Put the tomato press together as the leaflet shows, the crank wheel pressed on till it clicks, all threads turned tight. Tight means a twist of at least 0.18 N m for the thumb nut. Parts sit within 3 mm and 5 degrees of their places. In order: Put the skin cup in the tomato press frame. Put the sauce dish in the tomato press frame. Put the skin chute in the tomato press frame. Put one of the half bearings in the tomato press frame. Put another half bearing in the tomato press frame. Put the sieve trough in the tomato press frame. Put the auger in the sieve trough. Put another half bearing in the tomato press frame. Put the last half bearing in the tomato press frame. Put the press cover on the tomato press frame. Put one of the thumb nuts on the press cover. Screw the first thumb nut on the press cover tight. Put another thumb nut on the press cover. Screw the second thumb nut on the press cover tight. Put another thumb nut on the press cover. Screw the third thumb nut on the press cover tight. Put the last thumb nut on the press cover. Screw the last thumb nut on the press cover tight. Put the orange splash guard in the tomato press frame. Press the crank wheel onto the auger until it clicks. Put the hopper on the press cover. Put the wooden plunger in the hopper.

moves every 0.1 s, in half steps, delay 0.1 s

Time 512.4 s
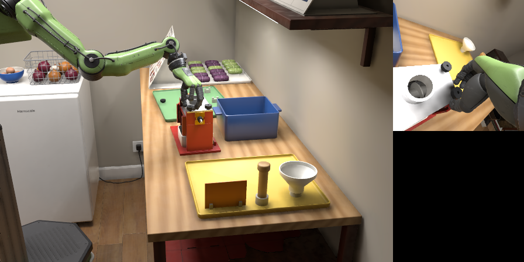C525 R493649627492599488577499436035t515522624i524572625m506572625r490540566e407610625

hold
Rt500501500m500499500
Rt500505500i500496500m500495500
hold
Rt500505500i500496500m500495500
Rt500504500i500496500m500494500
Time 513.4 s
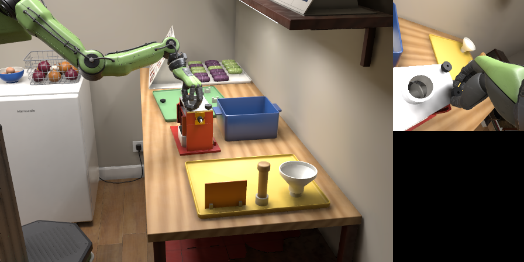C525 R493649627492599488577499436022t515529625i524563625m506568625r490540566e407610625

Rt500502500i499500500
Rt501512497i499496498m500495498r500500499
Rt502521494i498492497m499490497r500500497
Rt502518494m499492497
R500498498504508497500t502518494m500491497r500500497
R500498498509522493500t502519494i499491498r500500497
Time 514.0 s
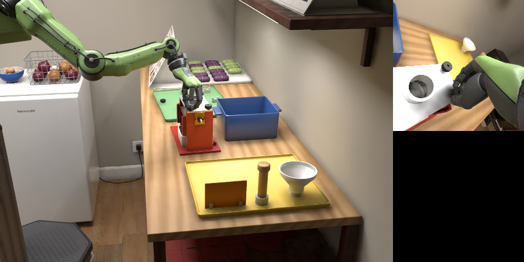C525 R493649627492599488577499436018t515532624i523562625m506567625r490540563e407610625

R499498496513532490500t503521492i499490497m500489496
R497498496513534490500t504524491i498490496m499488495r500500497
R497498496513534490500t505526490i498490496m499487495r500500497
R497498496513534490500t506525490
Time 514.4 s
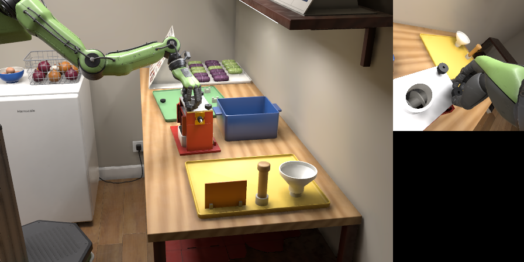C525 R493649627498600499558500419017t512532624i524561624m506567625r490541559e408609626

R495498497511534490500r500501498
R495498497511534490500
R495498497511536492500
R496498499511536492500t508525490r500501499
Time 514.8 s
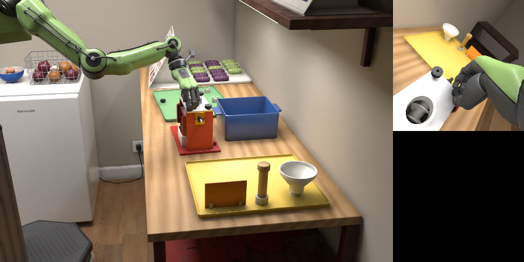C525 R493649627505600505540503408017t512532624i524561624m506567625r490541557e409609627

R496498499511536492500
R495498497509536494500
R493500497508528497500t506524491i497490497m499485495r499501499
hold
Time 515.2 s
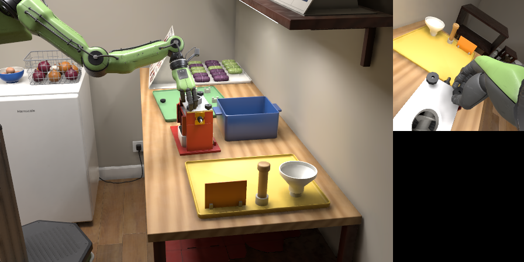C525 R494649627513599511516508402015t514533623i524559624m507567624r490542557e411607629

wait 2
Rt504518494i499494498m500489497
Rt501505498i500498499m500497499
Rt500499500i500501500m500501500
Rt500498500i499503500m500502500
